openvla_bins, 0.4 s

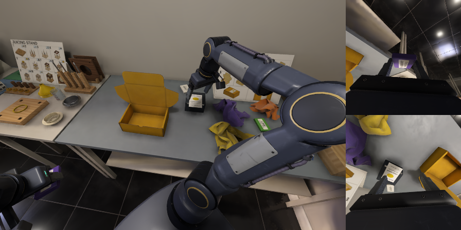R 116 -101 604, -11 50 86, -88 35 -32, 90. L -376 203 380, -26 35 90, -80 45 -40, 57. Base. Head -37 48. Camera 595, 0 -67 -74

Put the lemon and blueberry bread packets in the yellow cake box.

159 88 166 129 136 137 210 128 128 128 128 128 128 127 128 128 128 128 128
